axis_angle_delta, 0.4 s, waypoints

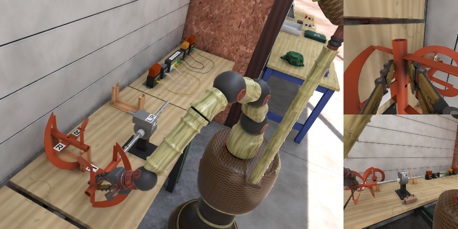R 623 438 163, 69 -22 -69, 68 -14 72, 29. Base. Camera 365 1053 1059, 5 -80 -60, -96 -20 19

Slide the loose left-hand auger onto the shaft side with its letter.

position: -3.1 -13.2 0.3; rotation: -0.96 0.17 -0.24 1.4; gripper: 0.0
base: 0.0 0.0 0.0
